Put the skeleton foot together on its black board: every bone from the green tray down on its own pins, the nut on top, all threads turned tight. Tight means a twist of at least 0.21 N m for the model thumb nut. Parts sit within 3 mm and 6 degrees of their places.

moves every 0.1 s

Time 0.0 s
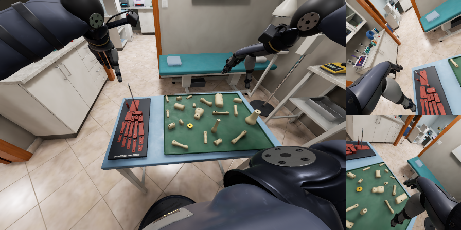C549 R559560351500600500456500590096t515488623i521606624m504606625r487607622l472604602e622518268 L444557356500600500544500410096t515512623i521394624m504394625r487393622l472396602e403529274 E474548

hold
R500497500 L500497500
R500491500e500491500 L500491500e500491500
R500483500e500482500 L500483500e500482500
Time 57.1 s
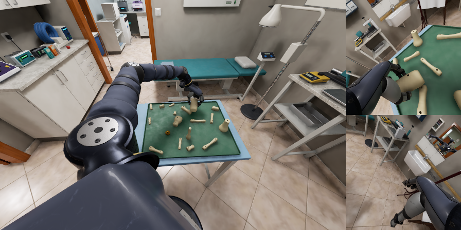C548 R642577187500600500587500550096t515488623i521606624m504606625r487607622l472604602e565518118 L532631394497599488401499517042t515482624i524425625m507426625r490460560l480462556e457559357 E551548

L450477496
L444475495499498500500e446486487
L441474495499498500500
L441475495499498500500
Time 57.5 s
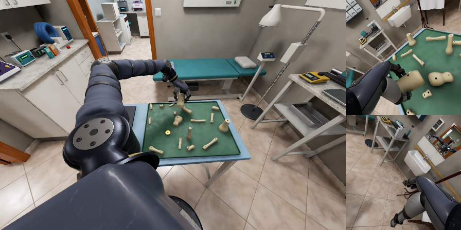C548 R642577187500600500587500550096t515488623i521606624m504606625r487607622l472604602e565518118 L509620392498599488401500514042t515482624i524425625m507426625r490460560l480462556e435554351 E551548

L440475495499497500500
L440475496
L440476495500498501500
L440477495500498501500
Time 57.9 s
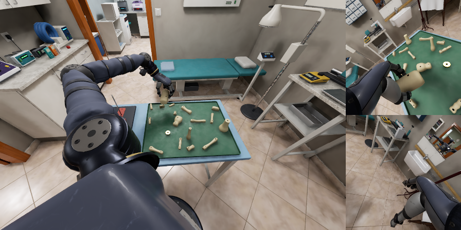C548 R642577187500600500587500550096t515488623i521606624m504606625r487607622l472604602e565518118 L483610390499599489400500510042t515482624i524425625m507426625r490460560l480462556e416554340 E551548

L439478495499498500500
L438479496499498500500
L438479496499497500500e478509475
L438480496e481508476
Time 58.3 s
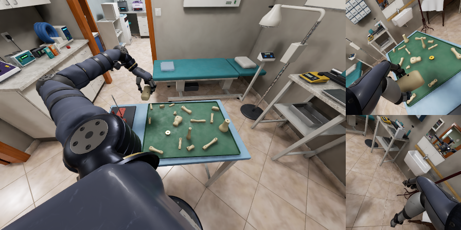C548 R642577187500600500587500550096t515488623i521606624m504606625r487607622l472604602e565518118 L457601388500599488400501506042t515482624i524425625m507426625r490460560l480462556e404557328 E551548

L438482496500498501500e485506480
L438482496499498501500
L438482495499497500500
L438483495
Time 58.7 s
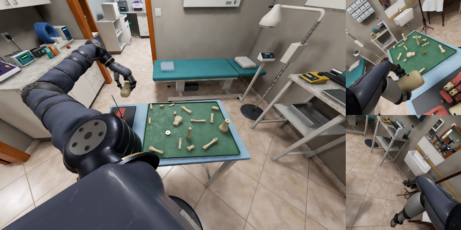C548 R642578187500600500587500550096t515488623i521606624m504606625r487607622l472604602e565518118 L430594385501599488400501502042t515482624i524425625m507426625r490460560l480462556e398559320 E551548

L439483496500498501500
L445486496500498501500
L462499497e498489499
L480510499
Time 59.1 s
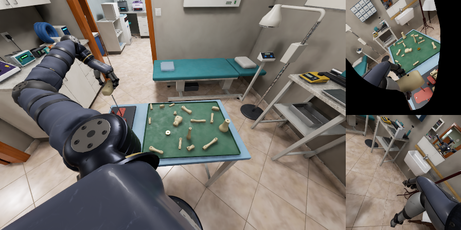C548 R642577187500600500587500550096t515488623i521606624m504606625r487607622l472604602e565518118 L410591384501599488400500500042t515482624i524425625m507426625r490460560l480462556e396556318 E551548

L493510500499500501500
hold
hold
L500499500
hold
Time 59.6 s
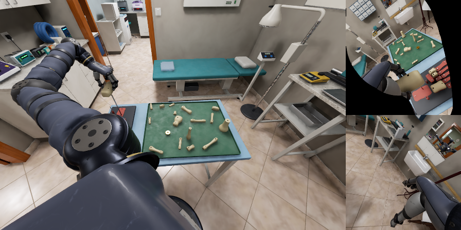C548 R642577187500600500587500550096t515488623i521606624m504606625r487607622l472604602e565518118 L409593384500599487400500499042t515482624i524425625m507426625r490460560l480462556e396555318 E551548

L500501500
L500502500
L500503501499499500500
L500503500
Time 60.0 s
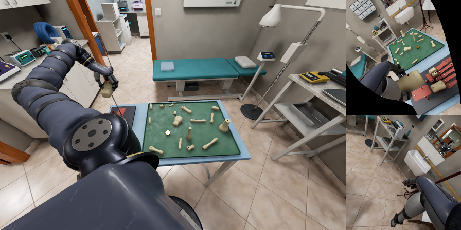C548 R642577187500600500587500550096t515488623i521606624m504606625r487607622l472604602e565518118 L409594384500599487400500499042t515482624i524425625m507426625r490460560l480462556e396555318 E551548

L501503500
L500503500
L500502500
L500502500
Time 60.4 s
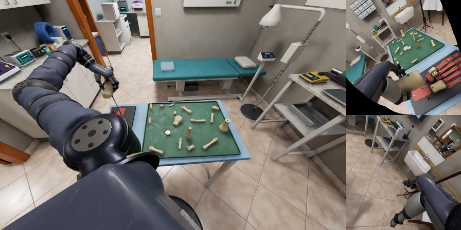C548 R642577187500600500587500550096t515488623i521606624m504606625r487607622l472604602e565518118 L409595384500599486400500499042t515482624i524425625m507426625r490460560l480462556e397555318 E551548

L500502500
L500502499500500499500
hold
L500500500
